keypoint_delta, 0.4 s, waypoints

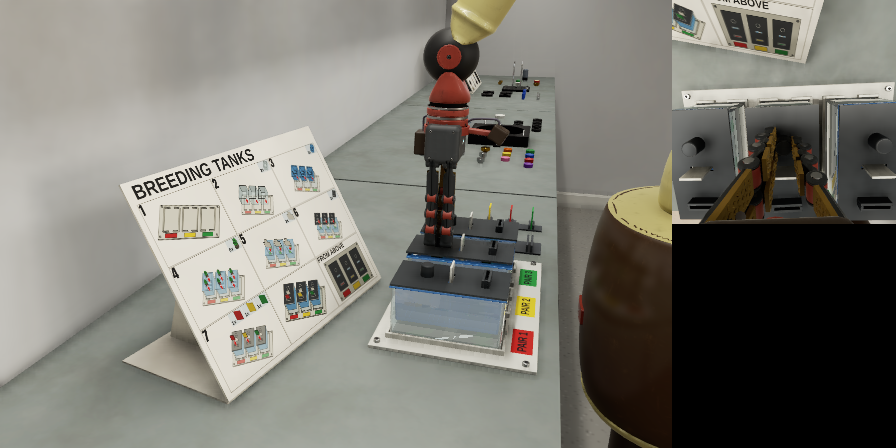R 167 361 946, -2 100 -4, 31 4 95, 17. Base. Camera 479, 0 34 94, 100 1 0

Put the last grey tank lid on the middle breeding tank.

R498504493506501518501498504 B500500500
